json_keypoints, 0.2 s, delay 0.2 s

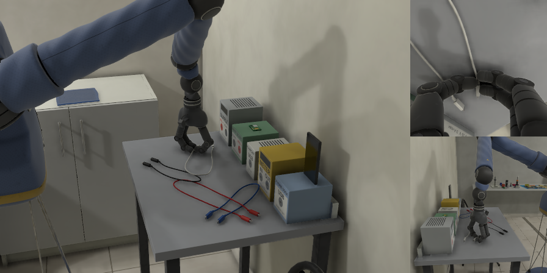R 686 73 1, 4 3 -100, -61 80 0, 0, tips 0 -14 157, 15 5 158, -15 11 159. Camera 181 -1455 778, 31 86 -41, 94 -34 0
{"arm": {"points": [681.4, 70.0, 120.4, 691.8, 65.4, 0.5, 679.7, 81.3, 0.5], "thumb": [0.0, -13.7, 156.9], "index": [15.2, 5.4, 157.8], "middle": [-15.2, 11.4, 159.0]}}

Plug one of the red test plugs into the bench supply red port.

{"arm": {"points": [681.2, 69.3, 118.5, 691.9, 64.7, -1.3, 679.8, 80.6, -1.4], "thumb": [0.0, 2.4, 147.5], "index": [15.2, -7.0, 151.2], "middle": [-15.2, -3.4, 151.5]}}
